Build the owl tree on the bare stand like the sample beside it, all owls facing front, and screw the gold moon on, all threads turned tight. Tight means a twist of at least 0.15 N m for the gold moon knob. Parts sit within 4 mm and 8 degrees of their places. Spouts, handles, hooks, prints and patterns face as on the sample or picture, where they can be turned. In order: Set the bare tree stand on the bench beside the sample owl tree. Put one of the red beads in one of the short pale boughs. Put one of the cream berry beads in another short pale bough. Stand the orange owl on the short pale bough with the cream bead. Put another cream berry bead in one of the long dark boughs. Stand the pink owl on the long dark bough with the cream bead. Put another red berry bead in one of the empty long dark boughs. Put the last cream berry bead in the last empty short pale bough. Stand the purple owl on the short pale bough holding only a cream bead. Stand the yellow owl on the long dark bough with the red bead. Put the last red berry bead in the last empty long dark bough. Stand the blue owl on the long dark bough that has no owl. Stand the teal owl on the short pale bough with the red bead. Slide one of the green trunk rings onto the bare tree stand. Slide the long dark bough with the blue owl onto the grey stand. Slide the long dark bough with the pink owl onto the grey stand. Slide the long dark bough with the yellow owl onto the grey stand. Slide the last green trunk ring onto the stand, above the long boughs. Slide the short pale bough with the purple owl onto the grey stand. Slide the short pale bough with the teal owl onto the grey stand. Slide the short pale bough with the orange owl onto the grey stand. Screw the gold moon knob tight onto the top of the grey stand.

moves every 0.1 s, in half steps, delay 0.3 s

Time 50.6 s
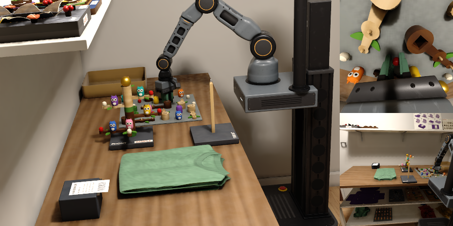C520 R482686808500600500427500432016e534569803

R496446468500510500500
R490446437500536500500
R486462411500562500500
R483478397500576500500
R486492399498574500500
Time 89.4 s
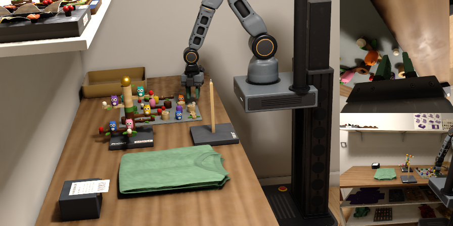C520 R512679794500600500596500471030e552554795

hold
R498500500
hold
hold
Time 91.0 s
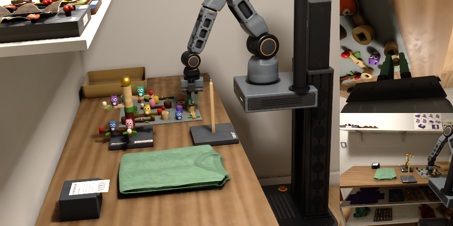C520 R511677764500600501600500498016e553555780

R499504470
R498502490
hold
hold
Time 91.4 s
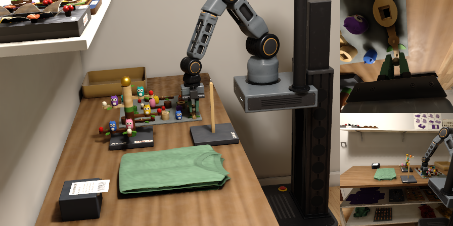C520 R511678751500600500600500510016e552557774

hold
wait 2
R502512502
R504522501
R504522501
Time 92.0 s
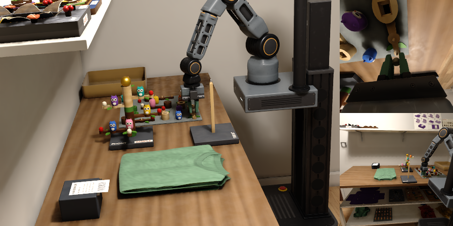C520 R511678751500600500600500509016e552558773

R500516500
R500518500
R500520500
R500518500
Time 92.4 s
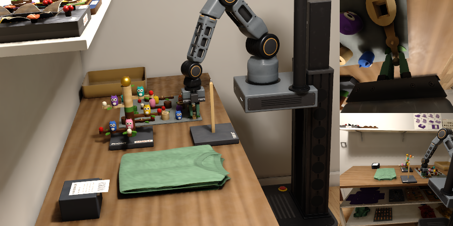C520 R511682751500600500600500509016e550559772

R500514500
R500516500
hold
hold
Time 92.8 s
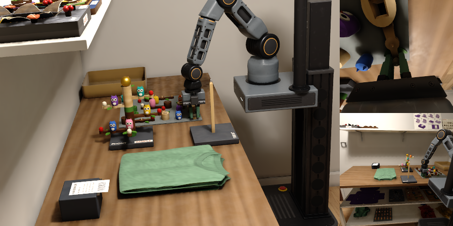C520 R511685751500600500600500509016e548561771

R500508502
R500502502500498500511
R500500502
hold
R500500500
hold
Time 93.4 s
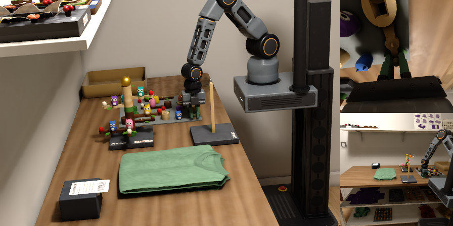C520 R511685751500600500599500510017e548561771

hold
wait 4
R498472502
R492446510
R474444533500488500500
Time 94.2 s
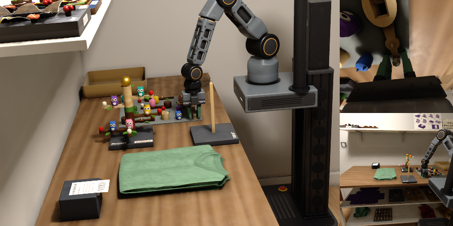C520 R511685751500600500599500510027e548561771

R455458555500472500513
R446478569500458500500
R444494571502452500500
R454500557502462500500
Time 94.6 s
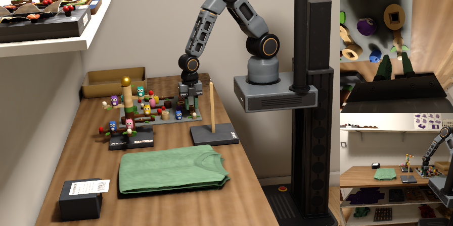C520 R506674758500600500598500520027e552556778

R469502540500478500500
R484502521500490502500
hold
hold
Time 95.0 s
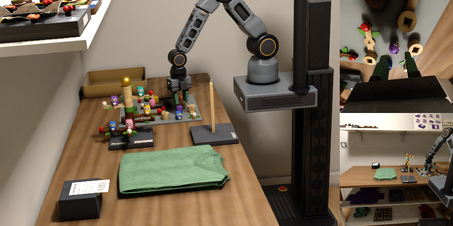C520 R496673769500600500589500545040e548557783

hold
hold
hold
hold
R502526498
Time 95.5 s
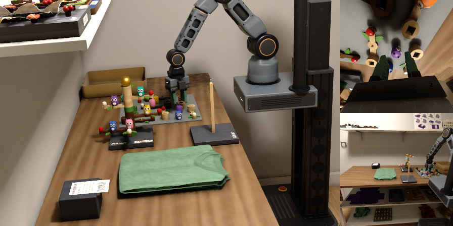C520 R495673771500600500588500547040e547558784

R501550496
R500548498
R500530500500500500477
R500516500
hold
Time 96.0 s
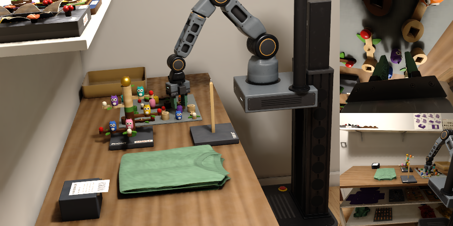C520 R495681770500600500588500547040e543562783

hold
hold
R500500500
hold
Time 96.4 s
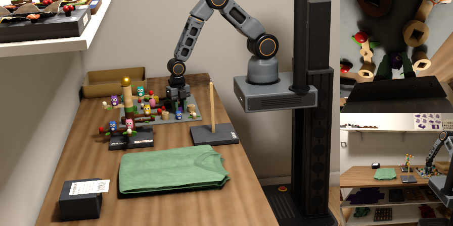C520 R495683770500600500588500547026e541563783

hold
R513472492500510500500
R525448483500526500500
R536456477500556498500
R540480474500584498500
R540494472500596498500
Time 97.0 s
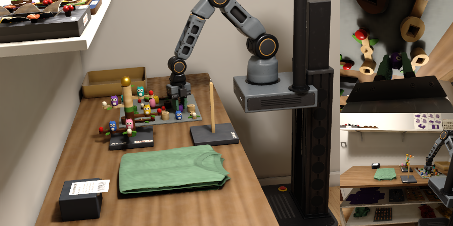C520 R498678769499600500592500539026e546559783

R538498475500596500500
R533500478500578500500
R525500481500554500500
R517500491500528500500
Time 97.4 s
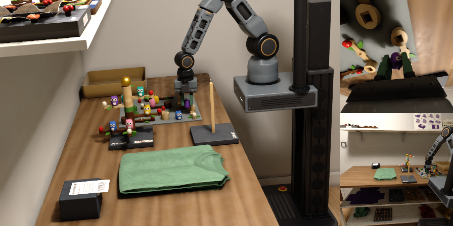C520 R507675763500600500596500472026e552555780

R506500497
hold
hold
hold
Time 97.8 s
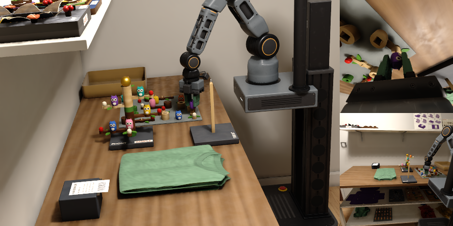C520 R511675760500600500586501449026e554554779

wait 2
R500512502
R500524502
R498524502
R498518500
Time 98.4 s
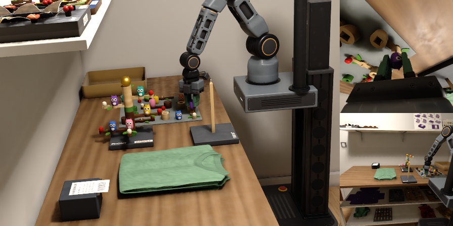C520 R510675760500600500586500450026e553555779

R500518500
R502520500
R500520500
R500516500
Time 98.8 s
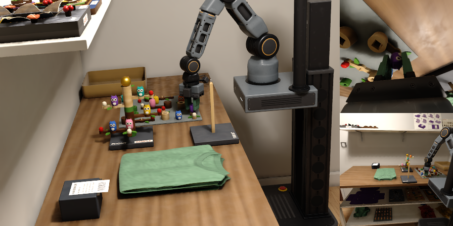C520 R510680761500600500586500450026e550557778

R500518500
hold
hold
R500508502
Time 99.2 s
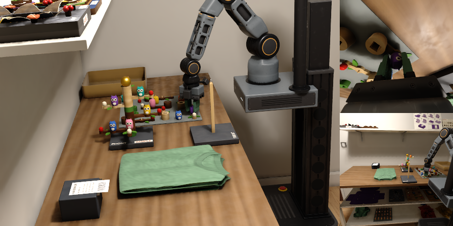C520 R510681761499600500586501449026e549558777

R502502502500500498511
R502500502
hold
hold
hold
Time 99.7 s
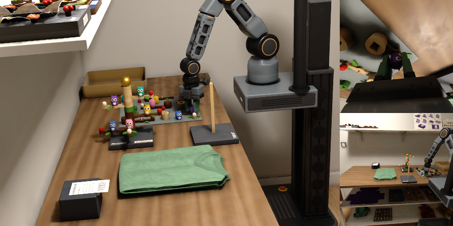C520 R510681761500600500586500449031e549558778

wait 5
R496468503
R490438510
R470436536498508502500
R448452560496518503503
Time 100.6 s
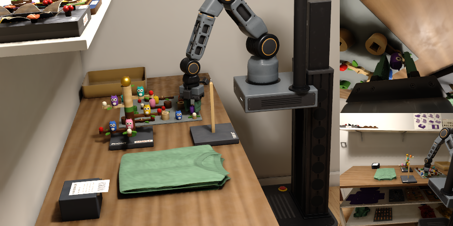C520 R510681761501600500586500449037e551556779

R432474575494532503500
R427492580493544505500
R427506580492552510500
R426512583492558512500
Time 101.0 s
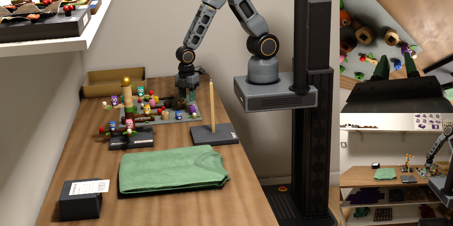C520 R502668770499600498581500441037e554553787

R426514585494560511500
R426516583496560511500
R426516583496554511500
R429514580498546511500
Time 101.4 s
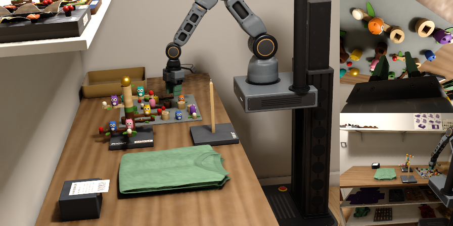C520 R486669788490599494551500414040e546557795

R444512563499532508500
R463508543501520506500
R482504522
R493502507
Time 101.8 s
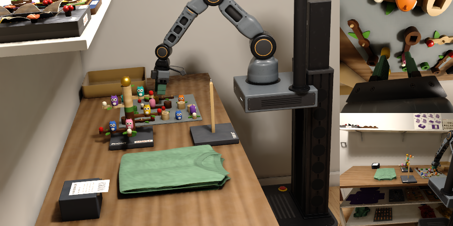C520 R472672804482598496519499402040e540563801

hold
hold
hold
hold
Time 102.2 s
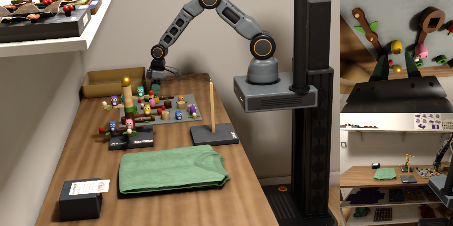C520 R467673810479598498510500401040e538565803

hold
R497526496500502500500
R497550494
R497548496
R500530498500500500477
R500516500
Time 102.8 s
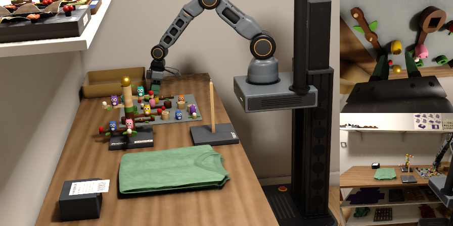C520 R466677809480598498509500400040e535568803

hold
R500502500
hold
R500500500
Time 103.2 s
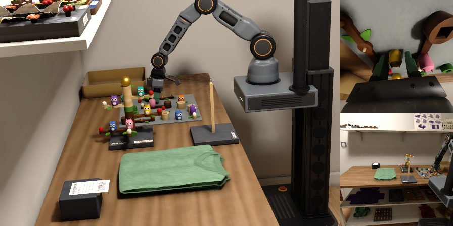C520 R466683809480598498509500400033e533571803

hold
hold
R499462496500492500500
R497426484500480500500
R488422445500454500500
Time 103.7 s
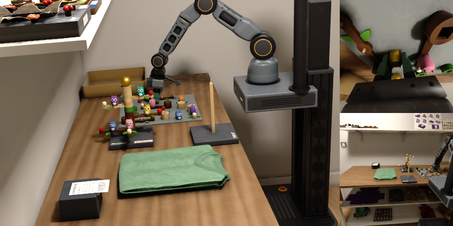C520 R466683809479598498509500400027e533571803

R479442406500430500500
R473470385500412500500
R474494379498404500500
R474510379498402500500
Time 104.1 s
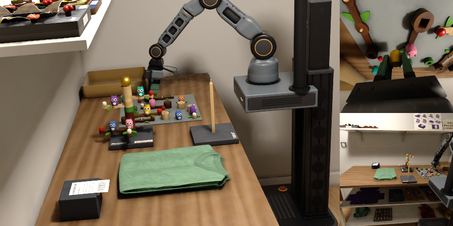C520 R464668798481598492541500409027e538565799

R474516379500402500500
R473522377500406500500
R474526381498418500500
R481526408498444500500
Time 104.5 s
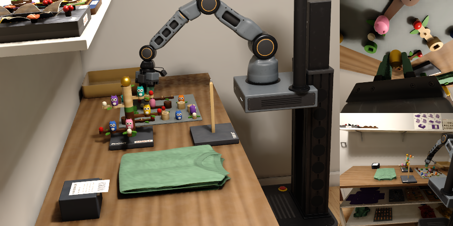C520 R459668775490598482587500452027e534569792

R487522439498470500500
R493514473498488502500
R499506492
R500500500500500500500
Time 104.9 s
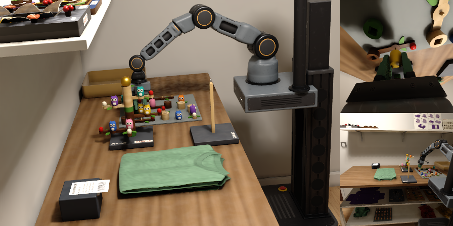C520 R454674751501598479600500504027e525584779

hold
hold
hold
hold
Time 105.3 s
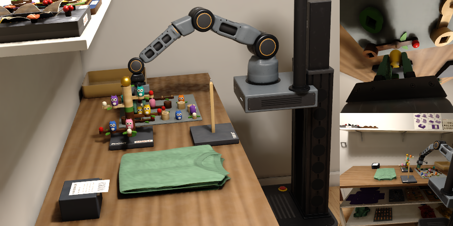C520 R453675750501598479600500505027e525585779

R503512504
R503524506500502500500
R503524504
R500518500
R500518500
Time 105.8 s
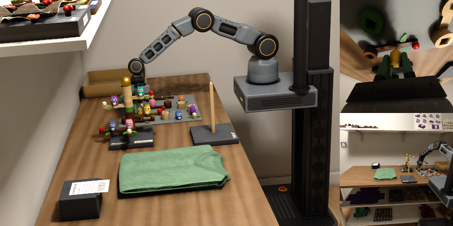C520 R454677751501598479600500505027e524586779

R500520500
R500522500
R500518500
hold
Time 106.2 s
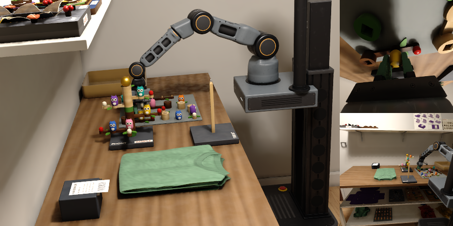C520 R454681751501598479600500504027e523587779

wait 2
R500510500
R500502500500500500510
R500500500
hold
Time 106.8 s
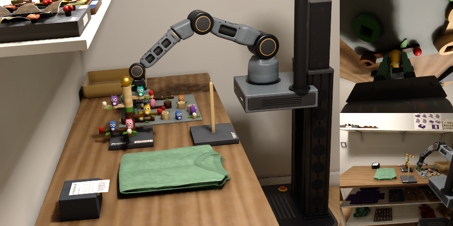C520 R454681751501598479600500504027e523588779

hold
R500498500
hold
hold
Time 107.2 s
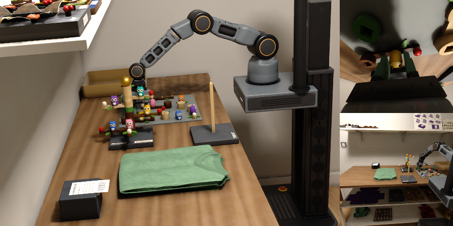C520 R454681751501598479600500504037e523587779

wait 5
R499470508
R498442521500502500500
R494442556504512499500
R492464589508526499493
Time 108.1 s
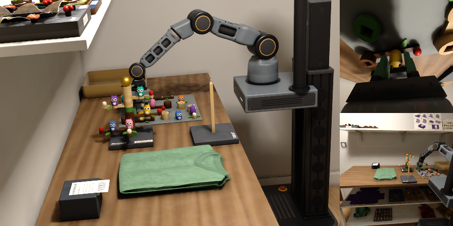C520 R454680751501598479600500505037e524586779

R489484608508538499500
R490498612510544498500
R490506610511546496500
R490508610513550496500
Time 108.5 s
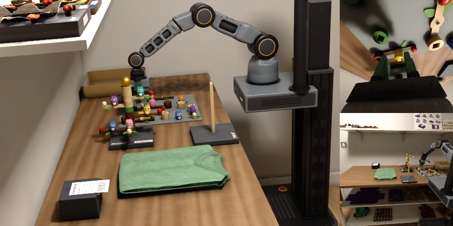C520 R452670765498598483600500491037e527579787

R492510611513550496500
R492514611511550494500
R492518609509544494500
R490518603507538495500
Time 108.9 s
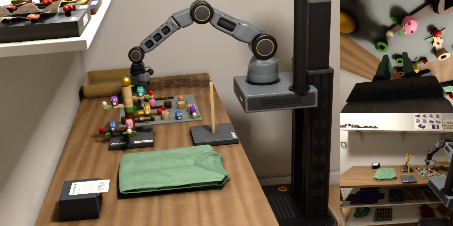C520 R450671790496600492589500455030e526580796

R492520581505526495500
R497520549504512497500
R498512523502504500500
hold
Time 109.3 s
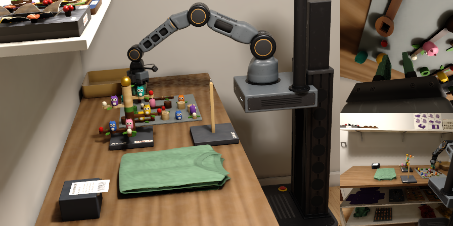C520 R448674813499600499571500429030e523586805

hold
R502500500500500500500
R500500500
hold
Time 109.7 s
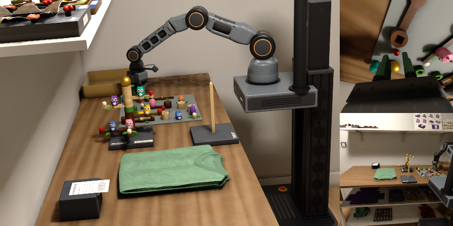C520 R448677817500600500569500427030e522588807

hold
hold
R498526498
R495548497
R497548496
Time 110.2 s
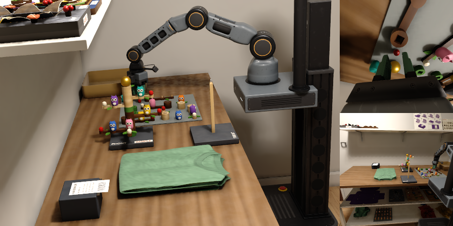C520 R448677817500600500569500427030e522588807

R500530498500500500479
R500516500
hold
R500500500
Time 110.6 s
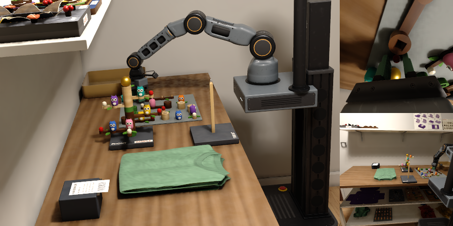C520 R447686817500600500569500427030e520593807

hold
hold
hold
hold
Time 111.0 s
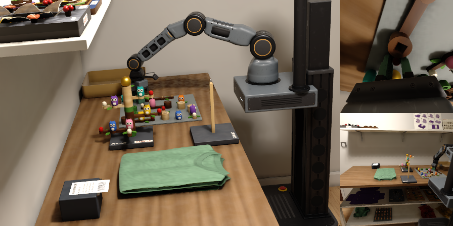C520 R447686817500600500569500427017e520594807

R506470501
R519444503500498500500
R548446509500482500500
R576468517500464500500
R593488522500446500500
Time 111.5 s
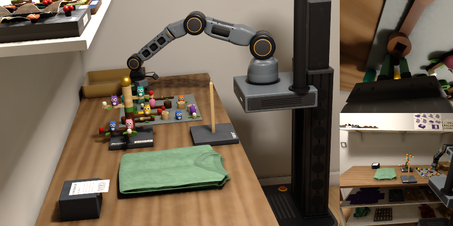C520 R448684817500600500569500427016e520592807

R602502522500432500500
R603508520502428500500
R599508520502434498500
R580508516500452498500
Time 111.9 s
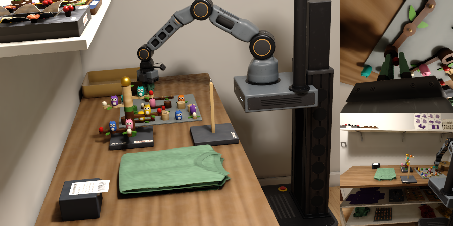C520 R465676821499600500588500453016e532572809

R555506510500472498500
R525502506500488500500
R507500503500496500500
hold
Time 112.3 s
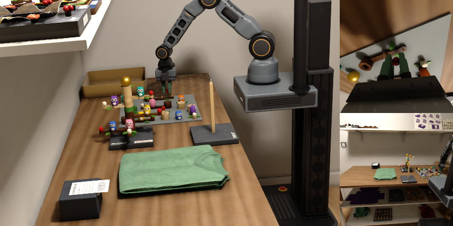C520 R485678825500600500600500493016e540565810

hold
R500500498
hold
R500500500
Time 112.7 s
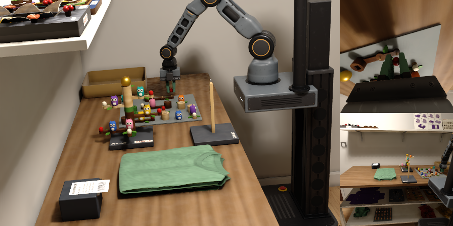C520 R487678825500600500600500497016e540564811

hold
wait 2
R500512500
R502524502
R500524502
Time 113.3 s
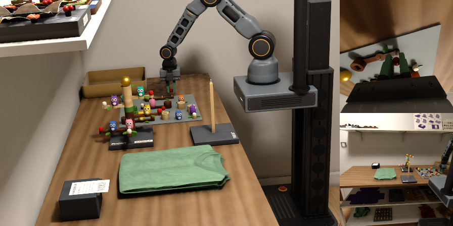C520 R487678825500600500600500497016e540564810

R500518500
R500516500
R500520500
R500520500
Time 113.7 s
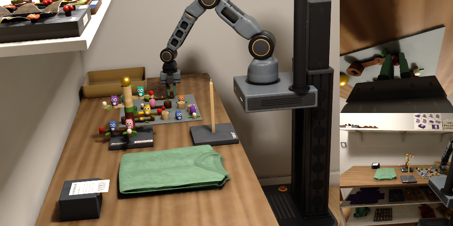C520 R487683825500600500600500497016e538567811

R500518500
hold
hold
hold
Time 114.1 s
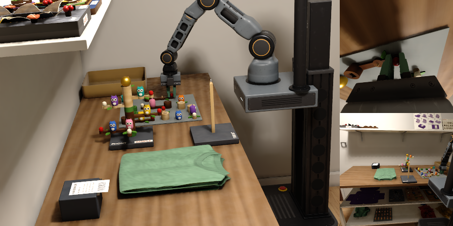C520 R487684825499600500600501497017e537568812

R500508500
R500502500500500498511
R500500500
hold
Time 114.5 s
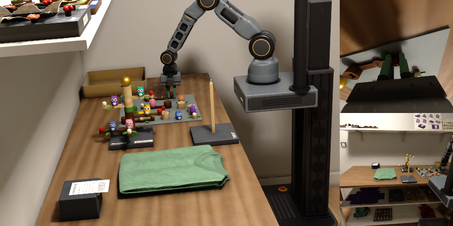C520 R487685825500600500600500497016e537568812

hold
hold
hold
hold
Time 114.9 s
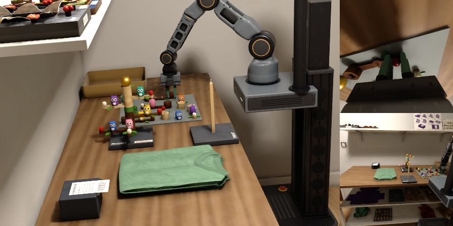C520 R487685825500600500600500497025e537568812

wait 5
R502466489
R504436475
R505440438500496502500
R509460405500492500513
R510478386500488500500
